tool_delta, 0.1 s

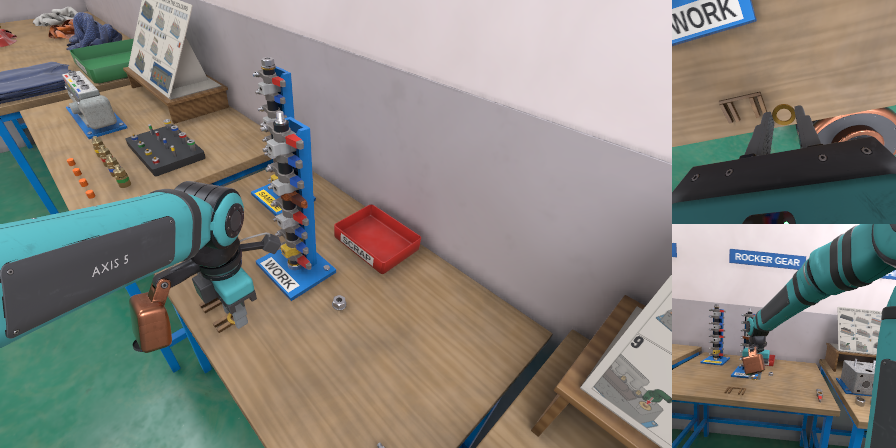R -178 551 401, 0 100 0, 65 0 -76, 31. Base. Camera 633, 0 65 76, 100 0 0

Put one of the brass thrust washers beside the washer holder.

R493507547500500500470
